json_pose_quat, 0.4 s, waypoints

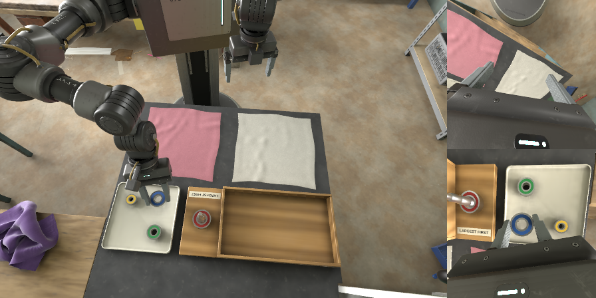R 642 -213 50, 47 0 -88, -2 -100 -1, 45. L 373 104 192, 0 0 -100, 0 100 0, 110. Camera 859 -79 718, -44 11 -89, 21 98 1
{"right": {"position": [0.642, -0.213, 0.050], "rotation": [0.000, -0.971, 0.009, -0.241], "gripper": 0.045}, "left": {"position": [0.373, 0.104, 0.192], "rotation": [0.000, 0.001, -1.000, 0.000], "gripper": 0.110}}

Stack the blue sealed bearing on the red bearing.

{"right": {"position": [0.671, -0.170, 0.117], "gripper": 0.035}, "left": {"position": [0.373, 0.105, 0.192]}}
